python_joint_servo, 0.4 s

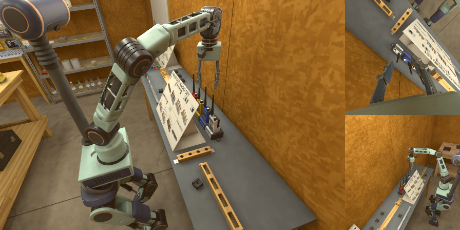R joints -146 -32 -115 71 -28 94 148, 535 47 1178, 0 1 -100, -84 54 0, 60. Torso joints 330. Base. Camera 183 -639 1590, 19 77 -61, 95 -30 -9
arm.servo_j([-2.547, -0.552, -2.008, 1.236, -0.490, 1.639, 2.579])
arm.gripper.move(0.060)
torso.move(0.330)
base.move(0.000, 0.000, 0.000)

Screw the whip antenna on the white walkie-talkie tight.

arm.servo_j([-2.462, -0.485, -1.966, 1.314, -0.438, 1.625, 2.569])
